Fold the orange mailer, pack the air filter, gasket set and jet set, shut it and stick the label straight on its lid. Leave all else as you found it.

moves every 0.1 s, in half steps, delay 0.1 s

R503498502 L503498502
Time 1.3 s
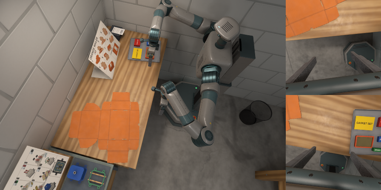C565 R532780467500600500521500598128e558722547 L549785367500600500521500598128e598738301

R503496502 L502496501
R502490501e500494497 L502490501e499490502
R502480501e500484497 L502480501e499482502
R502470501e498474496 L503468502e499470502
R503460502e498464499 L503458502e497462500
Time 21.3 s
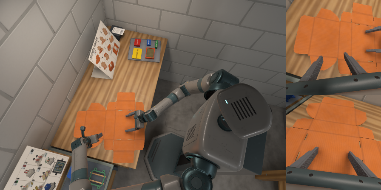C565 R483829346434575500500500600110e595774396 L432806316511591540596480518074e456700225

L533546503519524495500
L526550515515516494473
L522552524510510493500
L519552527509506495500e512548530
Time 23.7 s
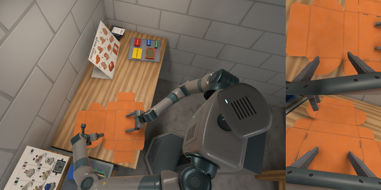C565 R483829346434575500500500600110e595774396 L427821318513596525596482520119e456710240

L446510491458480508504e504492609
L464524495470486507500e511510594
L481538498481492505500
L497546500
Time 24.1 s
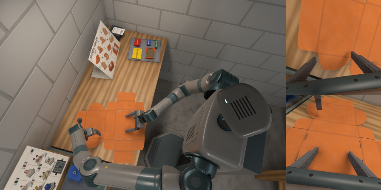C565 R483829346434575500500500600110e595774396 L419823317508600505594491533128e456708257

L506546502496498502500
L510530503
L514516505
L514504505
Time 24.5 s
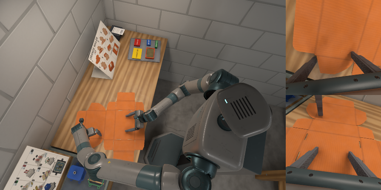C565 R483829346434575500500500600110e595774396 L420829318507600502594493535128e459713263

L514502505
L510500503
hold
hold
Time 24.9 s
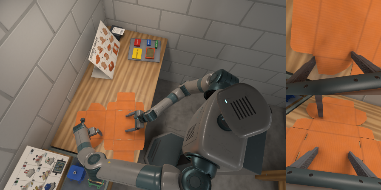C565 R483829346434575500500500600110e595774396 L421830318506600502594494535128e459713262

hold
L510490503502500497500
L512476504506498495500
L515458504511498496500
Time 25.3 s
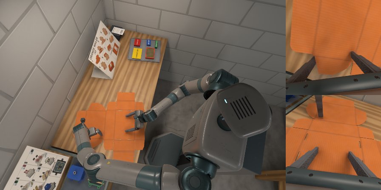C565 R483829346434575500500500600110e595774396 L421829318506600502594494534128e458712262

L519446505517496498500
L529430505527498498500e477444409
L540418503537498498500
L557408501545504497500
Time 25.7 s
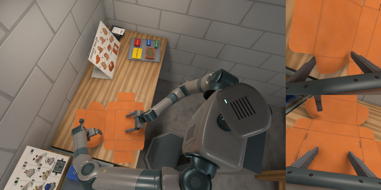C565 R483829346434575500500500600110e596774396 L423818318505599516593490534128e454703247

L570410498548508494473
L570440491545522491500
L558480487537534491460
L547518488529538492472
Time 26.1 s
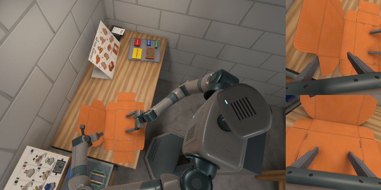C565 R483829346434575500500500600110e595774396 L431807317508593536595483524089e454698229

L531532496525534494460
L526542505518524493500
L526548515515516494472e515560514
L524552524510510493500e513556525
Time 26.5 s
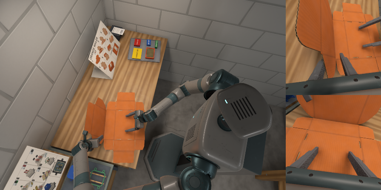C565 R483829346434575500500500600110e596774396 L436812316518587546597477504033e458707221

L522552527509508495500e512552530
L514538521
L507522513504502498500
hold
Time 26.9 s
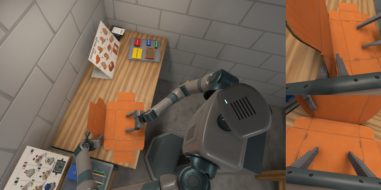C565 R483829346434575500500500600110e595774396 L439819319523584549597474499020e460716225

hold
hold
L502500501499500502480
hold
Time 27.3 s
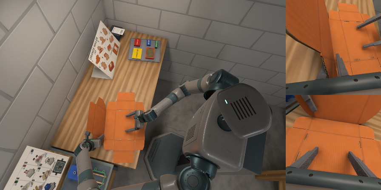C565 R483829346434575500500500600110e595774396 L439820320523584550597474499003e461717226

hold
hold
L503496500499500502500
L512470501500500513500
L523440500499500524500
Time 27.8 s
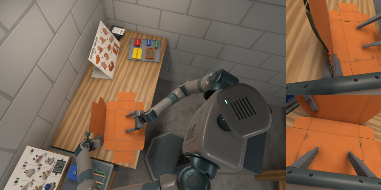C565 R483829346434575500500500600110e595774396 L439820320523584550597474499003e461717226

L540426501498500532500e477402462
L551428499500502530500e474394478
L560442498500502526500e481412485
L566456500500502523500e495458481
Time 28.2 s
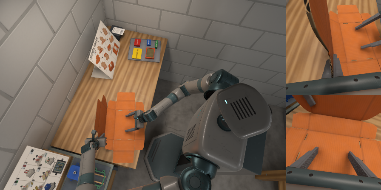C565 R483829346434575500501500600110e595774396 L444810320508586550600490500003e458704220

L568464500500502520500e512506461
L574474499499502522500e524544456
L587486499499502524500
L596498501499502527500
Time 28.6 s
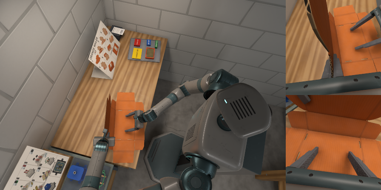C565 R483829346434575500500500600110e595774396 L454804320496587550600505499003e459701214

L603514501500502530500
R502526504 L603532501501502531500
L596550501501502531500
L586564500501500531500
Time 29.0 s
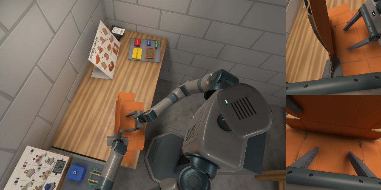C565 R483829345434575500500500600110e595774396 L469804319480585549597524499003e464715210

L567574501501500528500e551606516
L548572499502502524500e548588517
L530558500500502513500
L516540499
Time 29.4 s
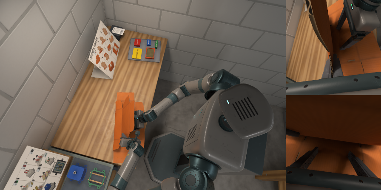C565 R483829345434575500500500600110e595774396 L480811320461578550590544501003e473732213

L490502500499504494500
L462470501498504493500
L430450502498502499500e467440484
L406448501500502503510e465432483
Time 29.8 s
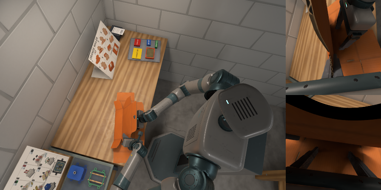C565 R483829345434575500500500600110e595774396 L480811320460577550588547500003e473733213

L398468497500500497504
L402488493499502482509
L423498486499500462500
L440502479498500448500
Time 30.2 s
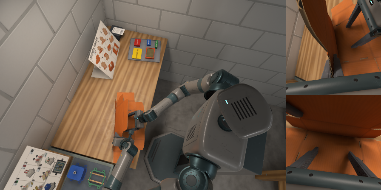C565 R483829345434575500500500600110e595774396 L464804319464579550591542499012e466718209

L459500481499500446508e463398499
L468498483499498452500e463402512
L477496487501498460500e467414523
L479498489500498464500e470422530
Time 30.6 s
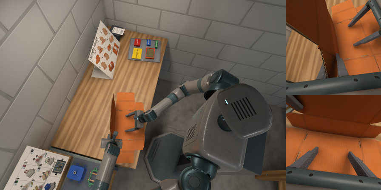C565 R483829345434575500500500600110e595774396 L458805316486586550598517498020e462706209

L479498489498500466500e475434529
L478498483499500469510e483452522
L477498467499498469500e499482492
L481500453499498469500e515514464
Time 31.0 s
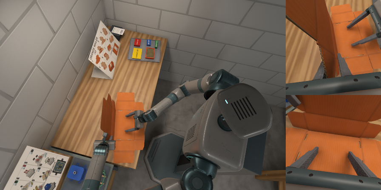C565 R483829345434575500500500600110e595774396 L454805314503587550600498499030e458695213

L484500439499500469504e528540444
L488504427496498479500
L486510416492498494495
L489518426486496512500e508478471
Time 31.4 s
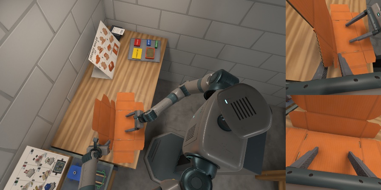C565 R483829345434575500500500600110e595774396 L451805305516586549598481500034e461698206

L492522445483494525500e495460494
L494520468483494532500
L496520479483494535495
L495520481481496538500e510528490
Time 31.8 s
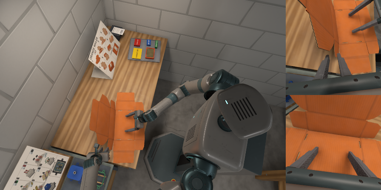C565 R483829345434575500500500600110e595774396 L449808294506591542600491504029e461694202

L494522478479494544500e523560477
L488520476478492549476e532584474
L479532481477490556500e530598498
L466552492477488563500
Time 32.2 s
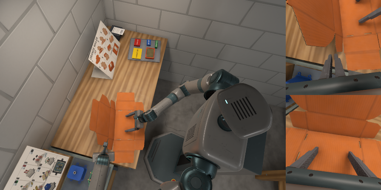C565 R483829345434575500500500600110e595774396 L449812290484594531599515506000e464701200

L469552501483488555500
L480536507492492537500
L491514505
hold
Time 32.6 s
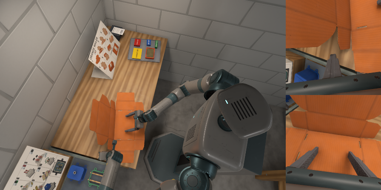C565 R483829345434575500500500600110e595774396 L444819289456588519590543509000e467716204

L500502500499500502500
hold
hold
R502526504498502499500 L497502533506498502500
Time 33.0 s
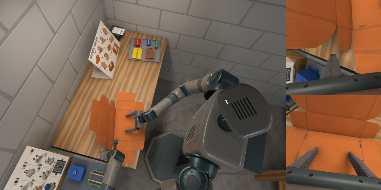C565 R483829345434575500500500600110e595774396 L444820289453586519588546509000e468718205

R505524504499502502500 L501504561514498505500
R505524504499502504500 L525504570515498504500
R505524504499502504500 L556502556514500501500
R505524504500502503500 L584500535514502495500e513528503
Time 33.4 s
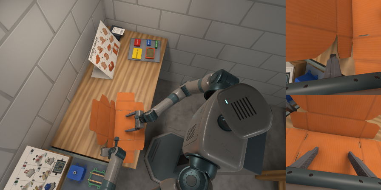C565 R483829345431573500500500600110e597774396 L446821297452584523587547513000e468721208

R505524504500502500500 L602498525515506491500e516524489
R503524502 L614506535518508486500e516526495
L605510548517508485500
L580502567518508483500
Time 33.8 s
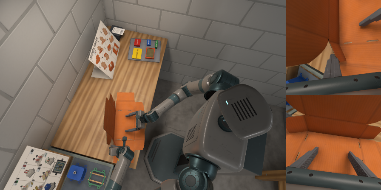C565 R483829345429570500500500600110e599775396 L461820302456584532590542515000e470725207

L554498584519508485500
L521498594521508483500
L494498596519508485500
R502524504499502492500 L479498577518508483500
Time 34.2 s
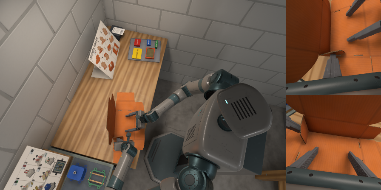C565 R483829345429570500500500600110e599775396 L469821315465584542594532515000e471730212

R502526504499502484500e471494505 L483500548517508485500
R501528506499502472500 L502500497514506488500
R501528506500502457500 L519498449513506490500e517482429
R499530504498502443500 L525500406512506491500e528470395
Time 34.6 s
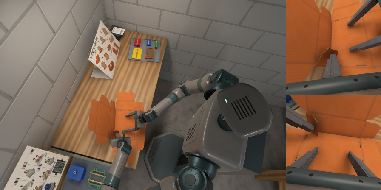C565 R483829345435576500500500600110e596774397 L467820321473582551596523514000e470728214

R501532506500502434500 L526498381510506490510e533458382
R502532504499502429500 L548498385499506489500
R504532505499502429500 L580496405486506489512
R505530504500502432500 L612494440473506489500
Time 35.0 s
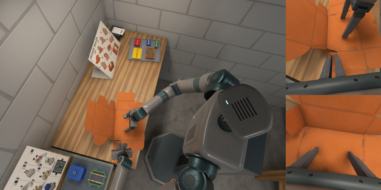C565 R482830345465594500500500600109e577770396 L473820303479581554598518511022e475723197

R506528505499502439500 L633494469463504492515e487518543
R508526503499502452500 L636498507457502497500
R508524503499502462500 L630502537452500503515
R509522505501502473500 L621506566450500509500
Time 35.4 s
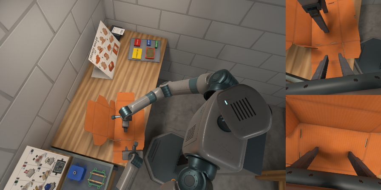C565 R482831345499600500500500600109e558764390 L493820299483591538599515506050e474724199

R509522505499502479500 L611506578450500512508e496596737
R509524505499502482500 L592512584456500511500e514582731
R509524505499502482500 L571520578461500511500e528562703
R509524505500502480500 L540532569470500507500
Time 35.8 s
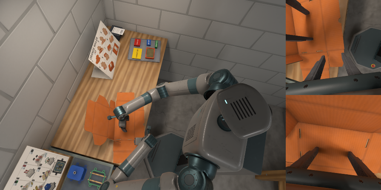C565 R482830345510599500500500600109e551761386 L510822311478597513598522501060e472739233

R510524503500502480500 L519540557476500504500
R510524503499502484500 L503532538
L501518521493500500500
hold
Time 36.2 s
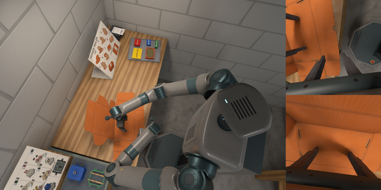C565 R482830345519598500500500600109e546758383 L514827319475597501597525498060e477746255

L500502503
hold
hold
L496516502
L490528503500498500500
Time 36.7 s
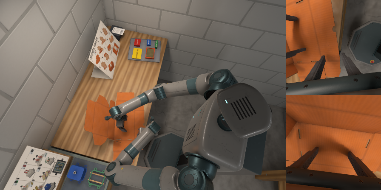C565 R482830345519598500500500600109e545758382 L514828320476597500597524498060e477746256

L483528502
L480514503
L483496502503500500500
L489484501504500501500
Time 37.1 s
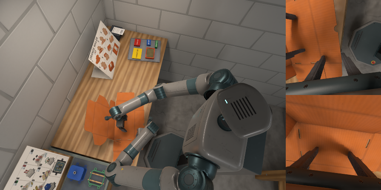C565 R482830345519598500500500600109e545758382 L512831320476597500597524499060e478747255

L490472500510500500500
L487464500514500501500
L482456501522500501500
L476452502526500502500e476474443
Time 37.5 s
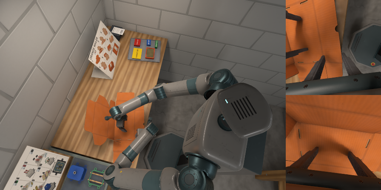C565 R482830345519598500500500600109e545758382 L511827320477597506597523500061e476745252

R512526504 L470448502532500502500e474468429
L463446502534500501486
L451444495537500501500
L441446488540500501466
